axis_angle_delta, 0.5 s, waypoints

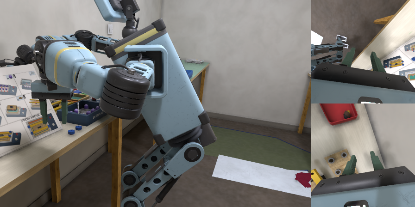R 710 -68 902, 47 7 -88, 80 -46 39, 42. L 329 386 950, 0 -1 -100, 100 9 0, 47. Base. Camera 52 1137 1250, -4 -95 -29, -100 3 6

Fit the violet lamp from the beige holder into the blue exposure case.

right position: 0.0 0.1 0.0; rotation: -0.98 0.16 0.14 0.1
left position: 0.0 0.1 0.0; rotation: -0.59 -0.80 0.11 0.1
base: -4.0 -4.5 -3.7
